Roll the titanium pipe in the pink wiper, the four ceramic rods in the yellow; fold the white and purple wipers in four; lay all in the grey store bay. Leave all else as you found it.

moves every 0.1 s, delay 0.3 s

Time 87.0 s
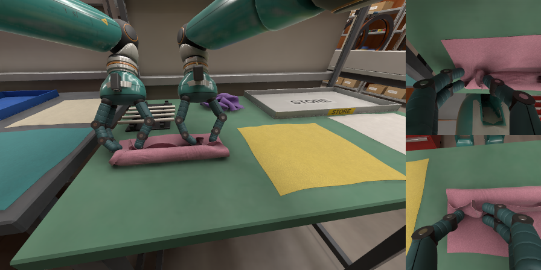C532 R501542316510581442401502486029t500476646i512522647m488522646e532481287 L460542310509581442599499515030t500524646i512477647m488477647e433479275 E491531

R502500500 L497500500
R502501500 L497500499
R503500501 L498501499
R503500500 L498501500
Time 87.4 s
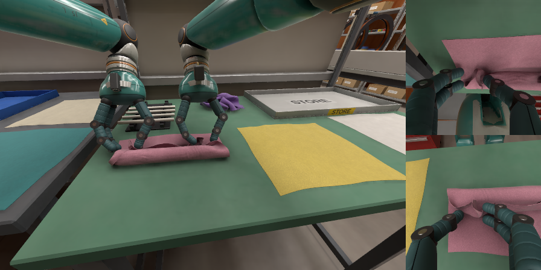C532 R501542317510581442401502486030t500476646i512523647m488523646e532481287 L459542310509581442599499515031t500524646i512477647m488477646e433479275 E491531

R503500500 L497500500
hold
R501500500 L498500499
R501500500
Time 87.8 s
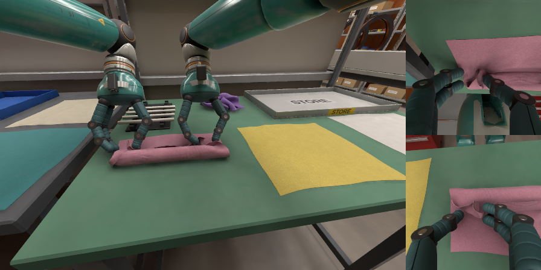C532 R502542317510581442401502485030t500476646i512523647m488523646e535480289 L458542310509581442599499515031t500524646i512477647m488477646e432479275 E491531

hold
hold
hold
R500498502502500500500 L499498502501500500500
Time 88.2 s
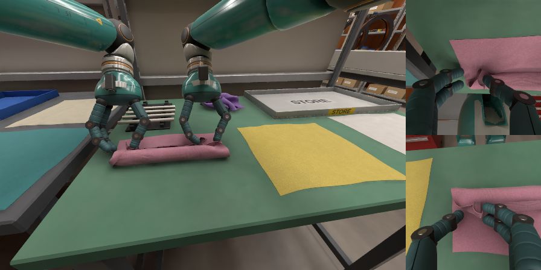C532 R503542317510581442401502486030t500476646i512523647m488523646e536480289 L457542310509581442599499515031t500524646i512477647m488477646e431479274 E491531

R501495504504500500500 L498495504503500500500
R501491507506500501500 L497491506506500501500
R501489507508500502500 L497489506508500502500
R501488504510500502500 L497488504510500502500
R502488501510500502500e532480508 L498488501510500501500
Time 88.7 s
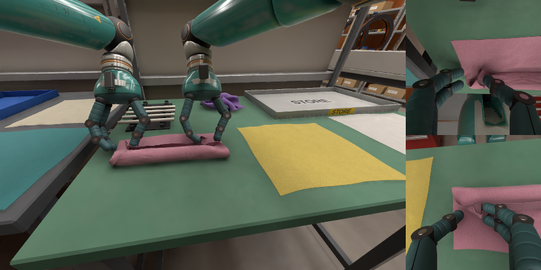C532 R503541318510582444401502486030t500476646i512523647m488523646e540479290 L457541311509582444599499515031t500524646i512477647m488477646e430478274 E491531

R502488500510500502500 L498488499510500501500
R502489499510500501500 L498489498510500501500
R502489497510500501500 L499490497510500502500
R502489495510500502500 L499490496510500502500
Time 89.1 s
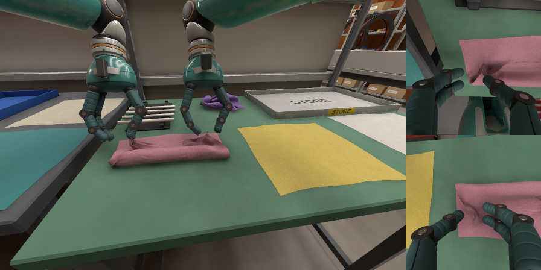C532 R504537320508589456401501486030t500476646i512523647m488523646e552471294 L456536312507589455599499514031t500524646i512477647m488477646e421472272 E491531

R502489494511500502500 L499489494511500501500
R502490493510500502500 L500490492510500501500
R501492493507500502500 L500493493507500501500
R501495495505500501500 L500496495505500501500
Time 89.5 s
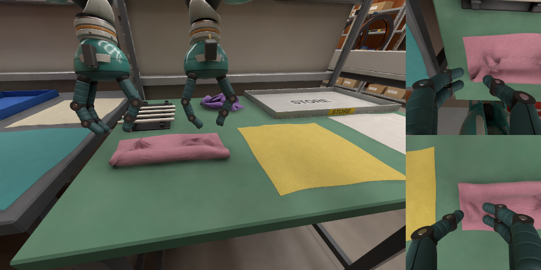C532 R505532319506595470401502486030t500476646i512523647m488523646e563464295 L455532311504595470599500514031t500524646i512477647m488477646e411467269 E491531

L500498498
R500499499
L500500500
R500500500
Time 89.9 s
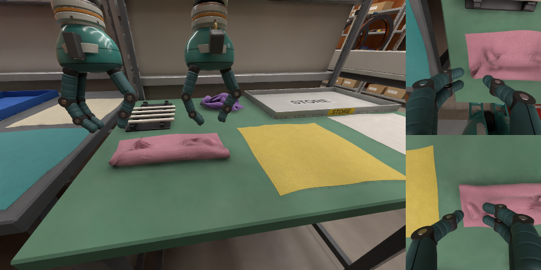C532 R505529317503598482401501486030t500476646i512523647m488523646e570460295 L455529309503598482599500514031t500524646i512477647m488477646e405463265 E491531

R500500500500499500500
R500500499501496500500 L499499501
R500500497503493500500 L497499501501500500500
R499500496504489501500 L495499502502499500500
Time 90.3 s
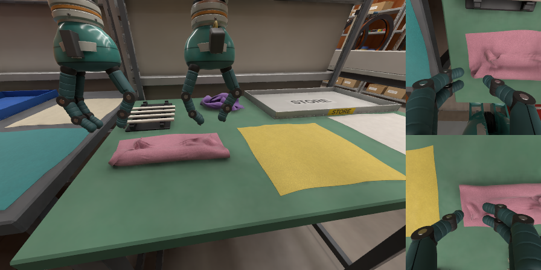C532 R505528316503598482401501486030t500476646i512523647m488523646e570460295 L455529308503598482599500514031t500524646i512477647m488477646e405463265 E491531

R498500494504485501500e501494499 L494499502
R497500494505484500500 L494498503502500500500
R496500494505484500500 L494498503
R496501494505484501500 L494499502502500501500
